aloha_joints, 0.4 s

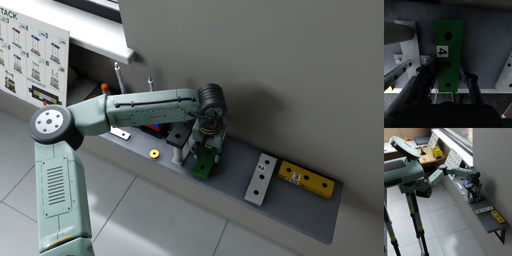R joints -42 97 86 107 -99 -90 -60, 696 -111 30, -1 -4 -100, -9 -99 5, 50. Torso joints 597. Base. Camera 262 -176 806, 54 15 -83, 30 -95 2
[-0.731, 1.692, 1.504, 1.864, -1.734, -1.563, -1.045, 0.41, 0.597, 0.000, 0.000, 0.000]

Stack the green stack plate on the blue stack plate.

[-0.695, 1.812, 1.359, 1.780, -1.875, -1.678, -1.085, 0.33, 0.599, 0.000, 0.000, 0.000]
